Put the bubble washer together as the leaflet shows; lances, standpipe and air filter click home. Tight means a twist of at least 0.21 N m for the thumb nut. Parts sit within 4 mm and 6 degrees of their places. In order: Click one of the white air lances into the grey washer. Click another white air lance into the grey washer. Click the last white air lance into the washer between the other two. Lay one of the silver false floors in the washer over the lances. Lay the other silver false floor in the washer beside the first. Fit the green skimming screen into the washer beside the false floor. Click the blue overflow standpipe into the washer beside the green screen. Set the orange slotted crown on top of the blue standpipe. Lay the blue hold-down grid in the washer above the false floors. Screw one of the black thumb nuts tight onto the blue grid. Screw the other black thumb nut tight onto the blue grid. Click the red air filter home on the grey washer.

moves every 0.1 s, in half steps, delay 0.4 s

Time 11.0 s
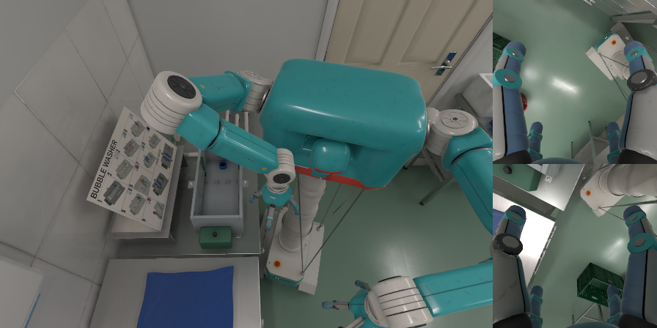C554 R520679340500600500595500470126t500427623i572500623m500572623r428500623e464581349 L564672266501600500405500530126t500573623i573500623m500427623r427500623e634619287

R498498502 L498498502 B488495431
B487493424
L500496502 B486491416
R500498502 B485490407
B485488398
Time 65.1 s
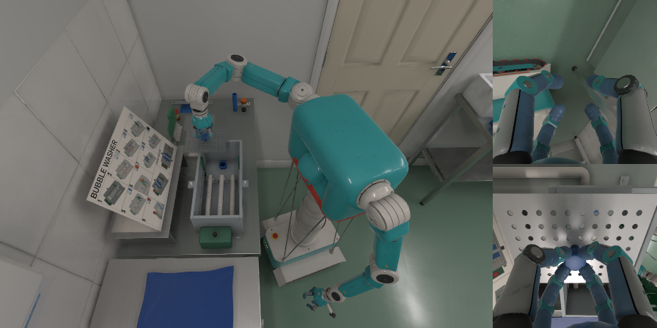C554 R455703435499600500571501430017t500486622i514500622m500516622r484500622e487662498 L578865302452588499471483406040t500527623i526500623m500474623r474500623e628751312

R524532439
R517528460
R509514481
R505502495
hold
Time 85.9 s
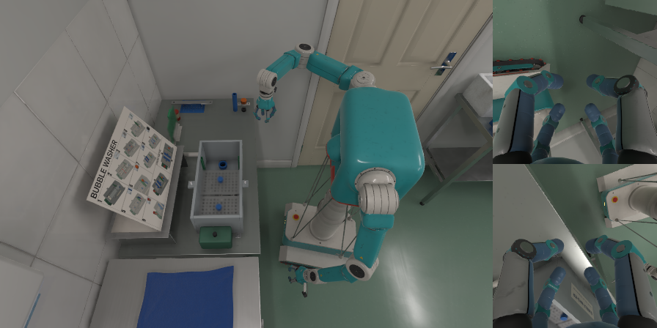C554 R521717481500600500525500403038t500474623i525500623m500525623r475500623e567670536 L560865332458587524428483433040t500527623i526500623m500474623r474500623e608751316

B504474480
L502498500
R500498498 B508472507
B516472521
R496498499 L500498500 B526473547
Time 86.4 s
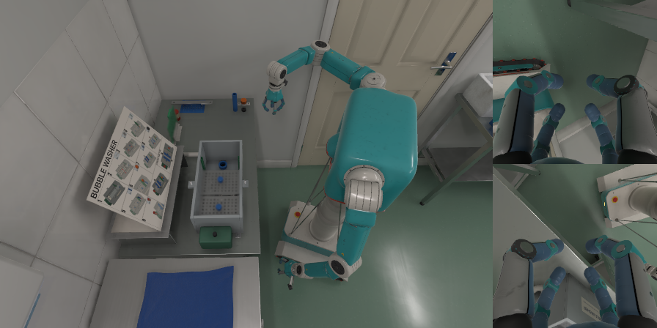C554 R533717496500600500508500400038t500474623i525500623m500525623r475500623e587670542 L547865342463588531417483446040t500527623i526500623m500474623r474500623e593751318

B534475568
R494500497 L500498498 B541476582
L504496499500498500500 B547479592
R498498500500498500500 L500498498 B552482600
B555484606
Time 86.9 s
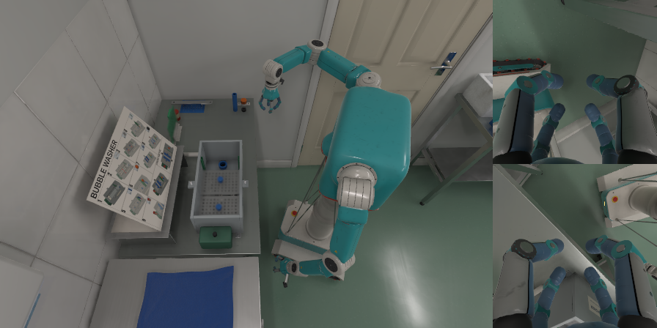C554 R525717497500600500510500400038t500474623i525500623m500525623r475500623e582670544 L541865344462588530418483445040t500527623i526500623m500474623r474500623e586751320

B555486608
R502498500 B555490604
B553492599
B549494594
B542496585
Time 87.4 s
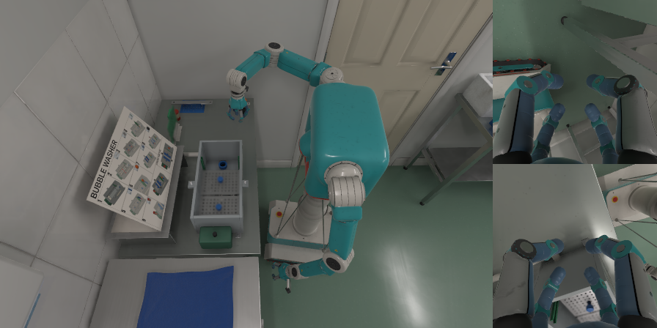C554 R485717480500600500534500406038t500474623i525500623m500525623r475500623e532670540 L538865335456588520434484426040t500527623i526500623m500474623r474500623e588751323

B534498569
L498498498 B525500550
B515501533
R506496503
R507494505500502502500 L500496502
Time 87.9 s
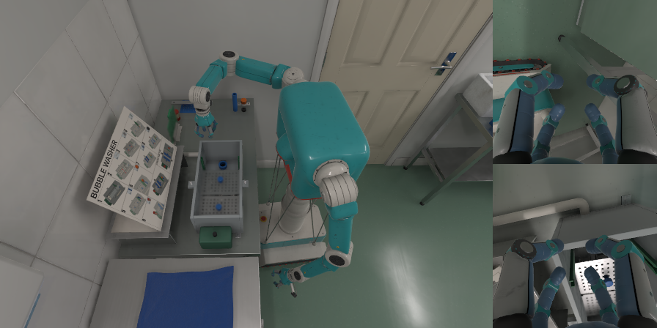C554 R450717453500600500557500418038t500474623i525500623m500525623r475500623e479670522 L539865327453588508455484412040t500527623i526500623m500474623r474500623e589751328

L500496502500502500500
hold
hold
hold
hold
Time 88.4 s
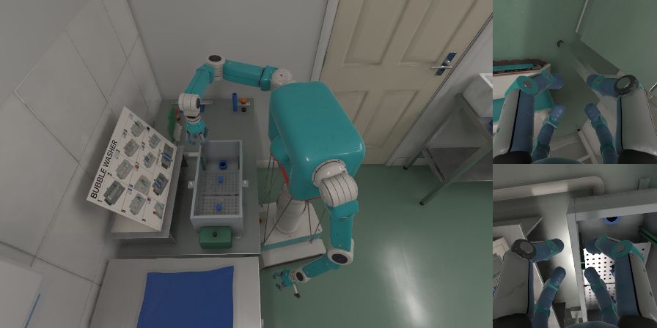C554 R444717445499600500562500422038t500474623i525500623m500525623r475500623e463670514 L541865325452588504462484409040t500527623i526500623m500474623r474500623e591751330

hold
hold
R484492524500516500500t500502499i498500499m500498499r502500499 B500500500
R463488551500536500500t500506498i492500497m500491497r509500497
R443488574500552500500t500502499i497500499m500497499r503500499
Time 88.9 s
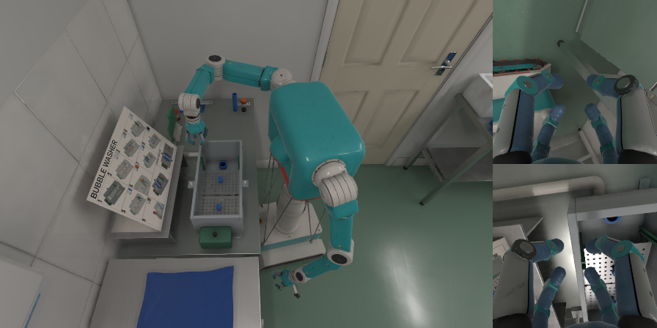C554 R443717445499600500562500422038t500474623i525500623m500525623r475500623e463670514 L540865325452588505461484409040t500527623i526500623m500474623r474500623e591751330

R432490588500562498500t500506498i492500497m500491497r509500497
R427494595498568498500t500497501i504500502m500504502r495500502
R425500599500570500500t500497502r495500502
R423504598500570500500t500496502
R423506597500570500500
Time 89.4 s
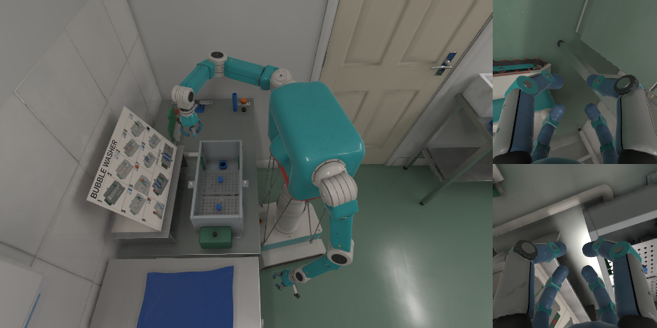C554 R434715457499600500537500407029t500478622i521500621m500520621r480500621e466669520 L540865325452588505461484409040t500527623i526500623m500474623r474500623e591751330

R425508597500570500500e505498509
R427508595500566500500m500501500e498498498
R437508583500558500500e492502488
R448514566502548500500
R459512552502538500500
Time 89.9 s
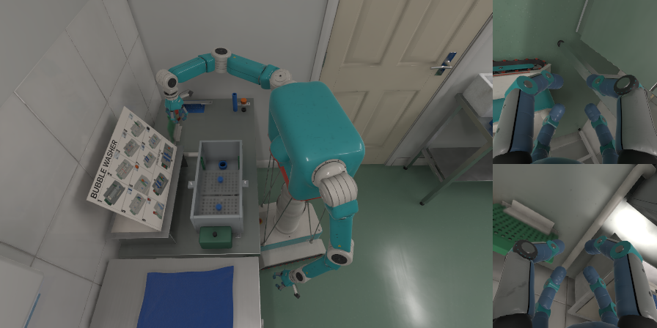C554 R414716484500600499472500404035t500475623i524500623m500524623r476500623e470670528 L540865325452588505461484409040t500527623i526500623m500474623r474500623e591751330

R471510538500528500500
R486506520500514502500
hold
hold
R500496500
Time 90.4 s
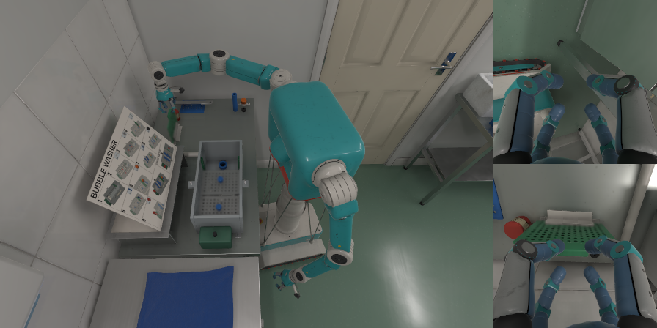C554 R399720503501600500432500427036t500475623i524500623m500525623r476500623e468670525 L540865325452588505461484409040t500527623i526500623m500474623r474500623e591751330

hold
hold
R502516498
R501536496
R500542498
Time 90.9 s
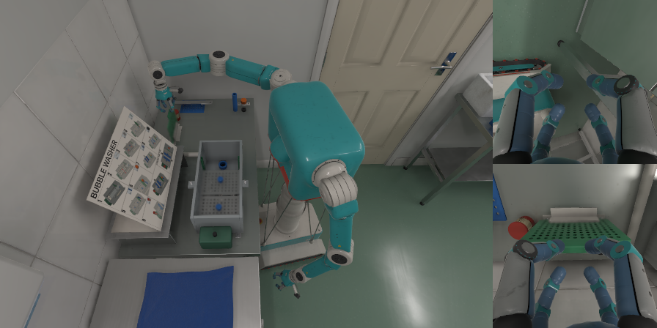C554 R398721504500600500429500429036t500475623i524500623m500525623r476500623e468671524 L540865325452588505461484409040t500527623i526500623m500474623r474500623e591751330

R500534500
R502518500
hold
hold
hold
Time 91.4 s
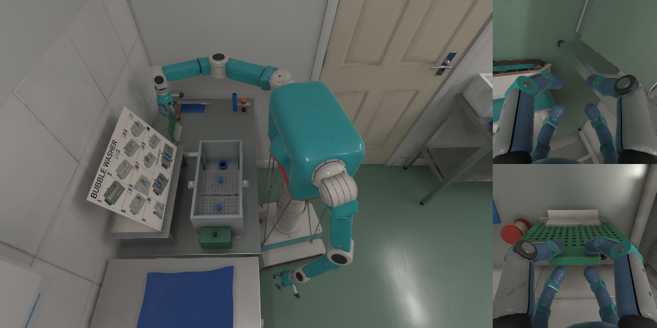C554 R398728504500600500429500429036t500475623i524500623m500525623r476500623e467674524 L540865325452588505461484409040t500527623i526500623m500474623r474500623e591751330

R500496500502500498500t500505500i496500500m500495500r505500500
hold
R500496500t500505500i496500500
Rt500505500i495500500m500495500r505500500
Rt500505500m500495500r505500500
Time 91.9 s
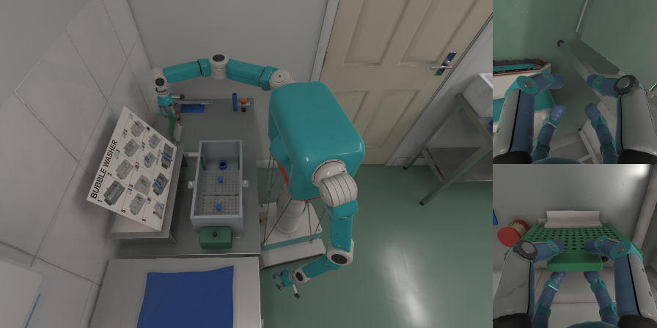C554 R398730504500600500429500429036t500475623i524500623m500525623r476500623e467675524 L540865325452588505461484409040t500527623i526500623m500474623r474500623e591751330

Rt500505500i495500500m500495500r505500500
Rt500505500i495500500m500495500r505500500
Rt500500499i495500500m500499500r501500500
Rt500502499i499500499m500498499r502500499
Rt500514493i482500490m500480489r520500489
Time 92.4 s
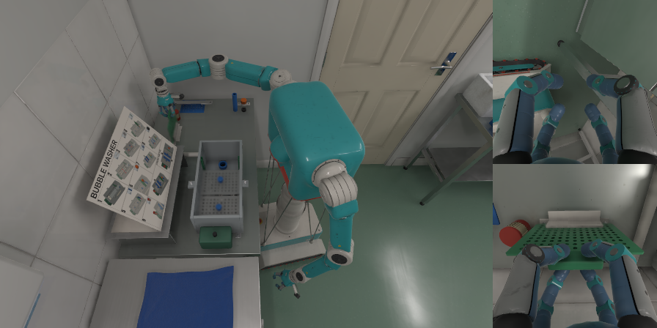C554 R398729504501600501429501429021t500483623i518500623m500518623r482500623e467675524 L540865325452588505461484409040t500527623i526500623m500474623r474500623e591751330

Rt500526483i468500475m500466474r535500474
Rt500531475i460500463m500459461r541500461
Ri462500464m500460462r540500462
Rt500529477i462500465
hold
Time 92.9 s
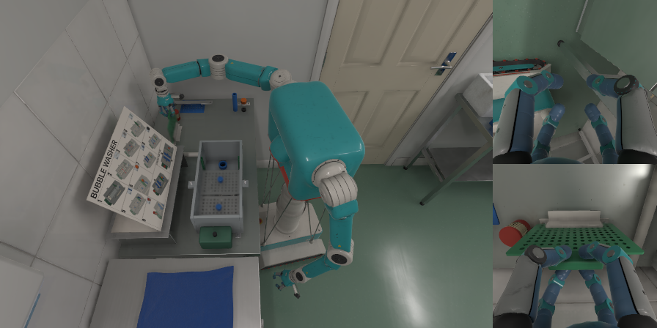C554 R398729504501600501429501429015t500486623i514500622m500515623r485500623e467675524 L540865325452588505461484409040t500527623i526500623m500474623r474500623e591751330

R504492501
R504464501
R507428497500496500500
R519396485500488500500
R534384469500480498500e509440506
R551390448500468498500e512444510
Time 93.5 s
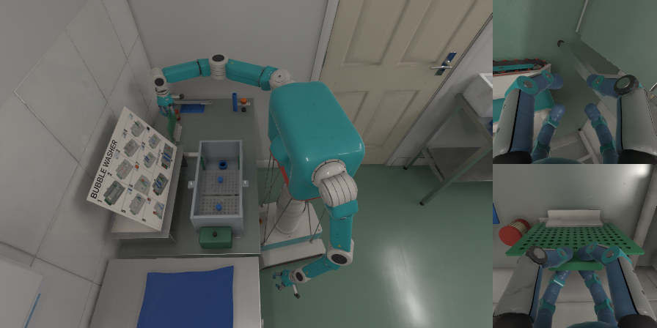C554 R398729504500600501429501429013t500487622i513500622m500514623r486500623e467675524 L540865325452588505461484409040t500527623i526500623m500474623r474500623e591751330

R569404430500458498500
R578414424500452500500
R578418422500450500500e510458500
R581424418502450498500e508450489
R585434415502448498500e507446483
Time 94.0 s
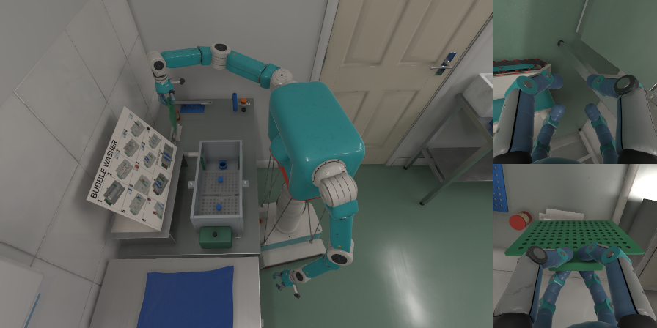C554 R406702495500600501444501417013t500488622i513500622m500514623r486500623e469663526 L540865325452588505461484409040t500527623i526500623m500474623r474500623e591751330

R588456409500444498500e503458480
R593476406500440498500e500464474
R593490404500440498500e495472467
R596494403500440498500e489482458
R596498403500440498500t500528478e483488446
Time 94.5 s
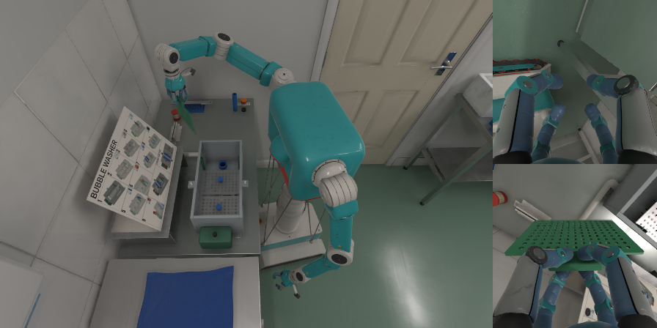C554 R427683473500600502488502401013t500488622i513500622m500514623r486500623e472651525 L540865325452588505461484409040t500527623i526500623m500474623r474500623e591751330

R591500406500442500500
R583504415500448500500
R571508429500456498500
R554512446498466498500
R539512462498476498500
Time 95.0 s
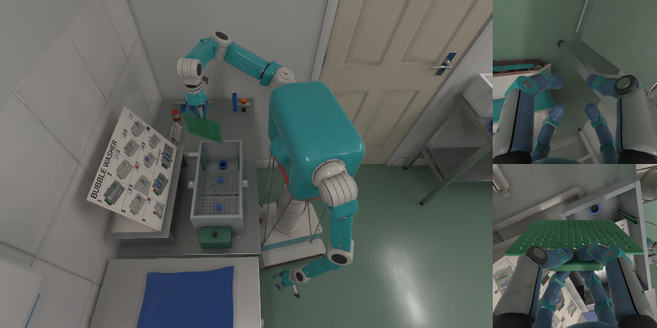C554 R452681446500600503543502410013t500488622i513500622m500514623r486500623e470644515 L540865325452588505461484409040t500527623i526500623m500474623r474500623e591751330

R521506481500488500500
R507500493500496500500
hold
hold
Rt500527479i463501465m499460461r540501461
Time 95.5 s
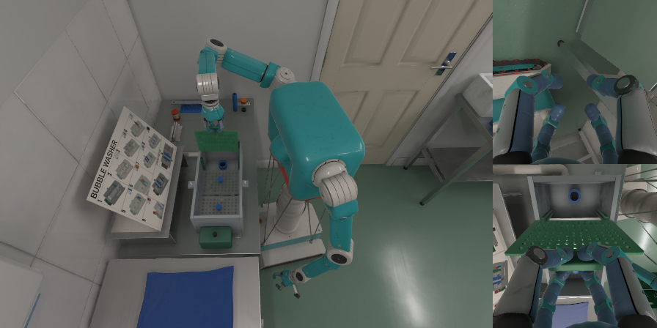C554 R467685430500600503571502429013t500488622i513500622m500514623r486500623e466644500 L540865325452588505461484409040t500527623i526500623m500474623r474500623e591751330

hold
R496504501498500498500
R490514500495500493500
R488518500494502489500
R490516500493502491500
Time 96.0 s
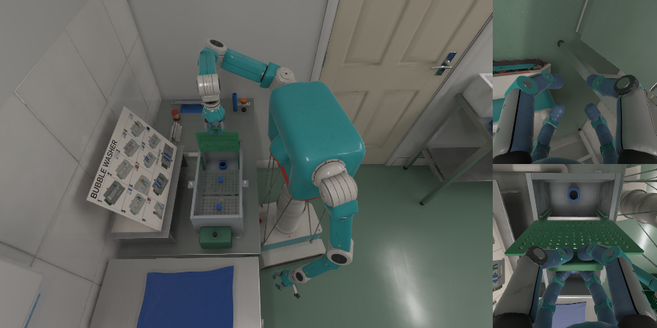C554 R468685430500600502571502430013t500488622i513500622m500514623r486500623e466644499 L540865325452588505461484409040t500527623i526500623m500474623r474500623e591751330

R494514501495500493500
R498510502
R498508500
R496506499e502496500
R496504499500500502500i463501466m499460461r540501461e502496500
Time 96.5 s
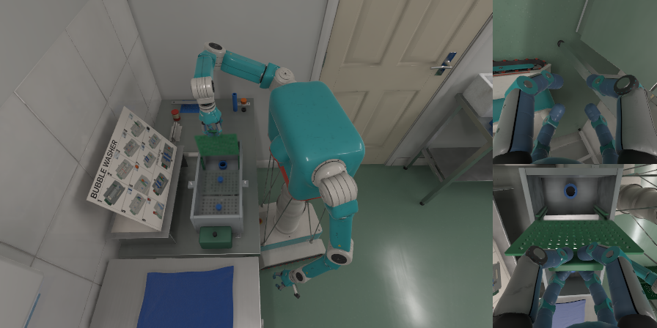C554 R465689430507600498570494429013t500488622i513500622m500514623r486500623e465649501 L540865325452588505461484409040t500527623i526500623m500474623r474500623e591751330

R500500500501500504500i463501466m499460461r540501461
R506500501501500504500t500527480i463501466m499460461r540501461
R508502501499500506500i463501466m499460461r540501461
R510504502499500508500i463501466m499460461r540501461
R512506500i463501466m499460461r540501461
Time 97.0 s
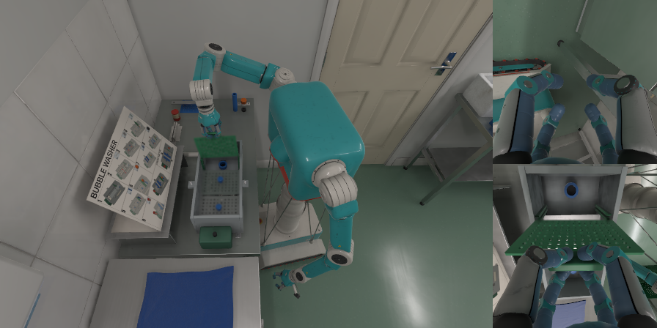C554 R464691430507600498571493430013t500488622i513500622m500514623r486500623e464650502 L540865325452588505461484409040t500527623i526500623m500474623r474500623e591751329

R510504500501500504500i463501466m499460461r540501461
Ri463501466m499460461r540501461
R502498500i463501466m499460461r540501461
Ri463501466m499460461r540501461
Ri463502466m499460461r540501461
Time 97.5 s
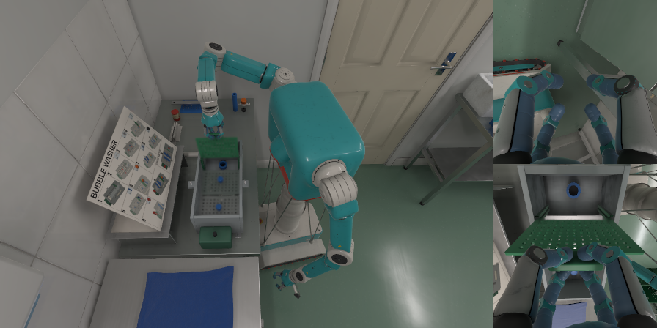C554 R466693430502600498571497430013t500488622i513500622m500514623r486500623e465649502 L540865325452588505461484409040t500527623i526500623m500474623r474500623e591751329

R500508500i463502466m499460461r540501461
R502526500i463502466m499460461r540501461
R502542500i463502466m499460461r540501461
R502552500t499527480i463502466m499460461r540501461
R502556500t499527480i463502466m499460461r540502461
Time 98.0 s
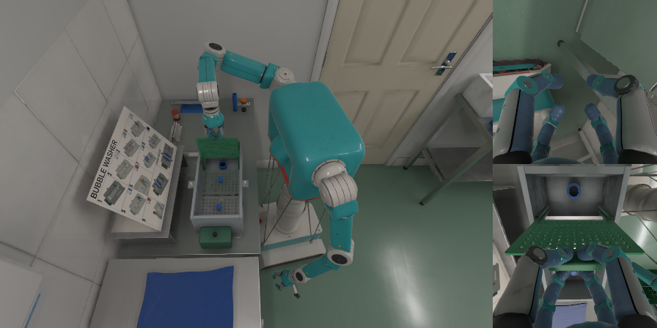C554 R466694430501600498571498430013t500488622i513500622m500514623r486500623e465649502 L540865325452588505461484409040t500527623i526500623m500474623r474500623e591751329

R502558500t499527480i463502465m499460460r540502460
R502558500t499527480i463502465m499460460r540502460
R500558500t499527480i463502465m499460460r540502460
R502558500500502500500t499527480i463502465m499460460r540502460e495526503
R502556500t499527480i463502465m499460460r540502460
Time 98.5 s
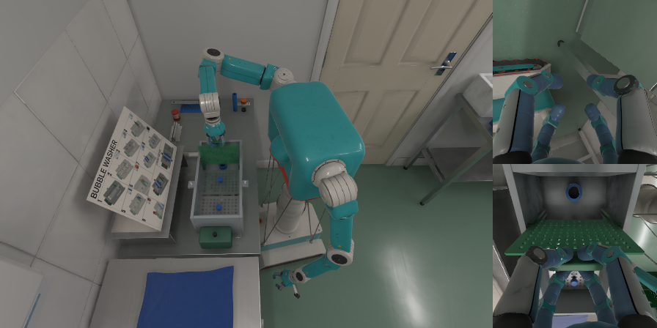C554 R467707430501600498571498430013t500488622i513500622m500514623r486500623e463656503 L540865325452588505461484409040t500527623i526500623m500474623r474500623e591751329

R502548500t499527480i463502465m499460460r540502460
R500538500i463502465m499460460r540502460
R500524500i463502465m498460460r540502460
R502512500i463502465m498460460r540502460
R502504500i463502466m498460460r540502460
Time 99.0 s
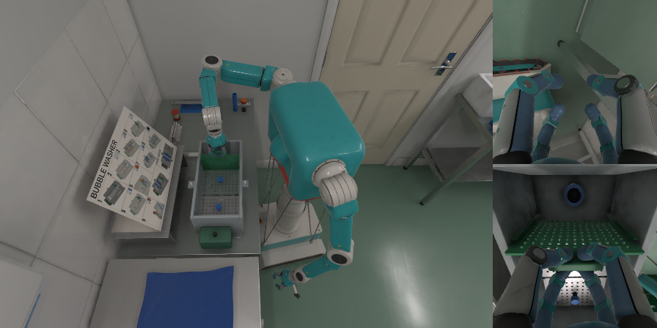C554 R467722430501600498571498429013t500488622i513500622m500514623r486500622e461664503 L540865325452588505461484409040t500527623i526500623m500474623r474500623e591751330

Rt499526481i463502466m498460460r540502460
Rt499526481i463502466m498460460r540502460
Rt499526481i463502466m498460460r540502460
Rt499526481i463502466m498460460r540502460
Rt500514492i478501486m499475484r525501484
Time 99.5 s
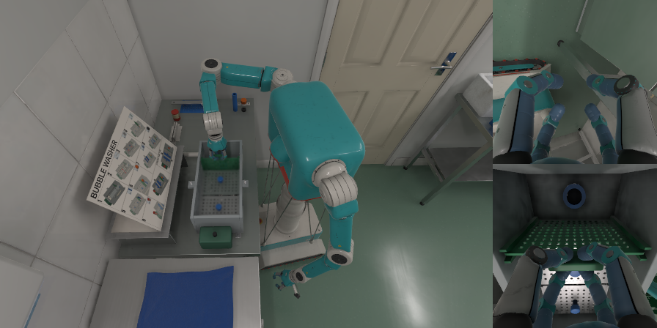C554 R467728430501600498571498429013t500488622i513500622m500514623r486500622e461668502 L540865325452588505461484409040t500527623i526500623m500474623r474500623e591751330

R500496500t500501500i499500500m500499500r501500500
Rt500499500i501500500m500501500r499500500
R500496500t500498500i503500500m500503500r497500500
Rt500497499i503500499m500503499r497500499
R500496500t500492500i508500500m500508500r492500500
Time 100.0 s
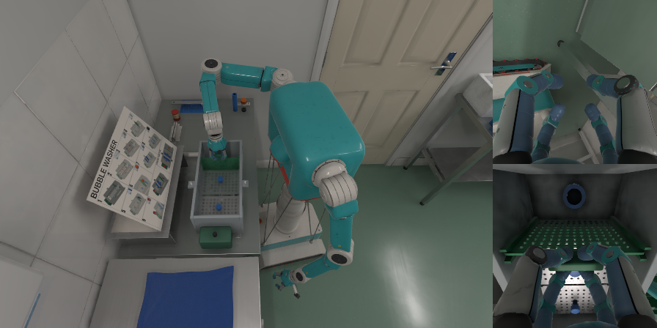C554 R467728430501600498571498429014t500487622i514500622m500514623r486500623e461668502 L540865325452588505461484409040t500527623i526500623m500474623r474500623e591751330

Rt500490500i510500501m500509500r491500500
Ri507500501m500507500r493500500
Rt500497501m500503500r497500500
hold
hold
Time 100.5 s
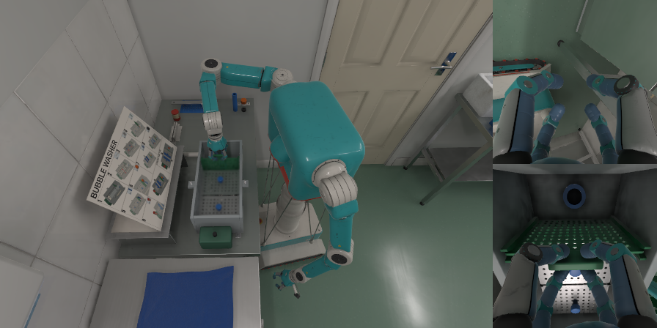C554 R467728430501600498571498429026t500480622i519500622m500520623r480500623e461668502 L540865325452588505461484409040t500527623i526500623m500474623r474500623e591751330

R500468510500502500500t500497500i504500500m500503500r497500500
R497442528500504500500
R495444564500512500500
R492462598500518500500
R488486618500524500500t500499500
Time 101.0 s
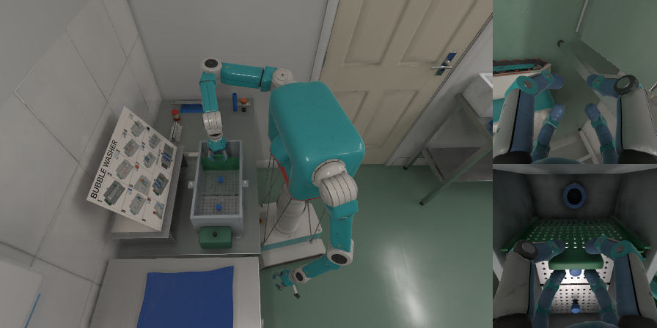C554 R467727430502600498571498429036t500475623i525500623m500525623r475500623e461668502 L540865325452588505461484409040t500527623i526500623m500474623r474500623e591751330

R489502624502526500500e557488617
R493510625502524498500e569488611
R495510625502524498500
R499512626502526500500
R503512624500526500500
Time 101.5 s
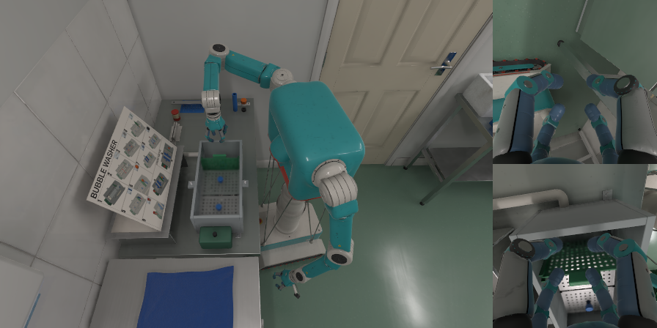C554 R464718453501600498559498419042t500472623i528500623m500528623r472500623e468662522 L540865325452588505461484409040t500527623i526500623m500474623r474500623e591751330

R509510625500526500500
R516510624502526500500
R520512623502526500500
R524512622502526500500
R530512623502526500500
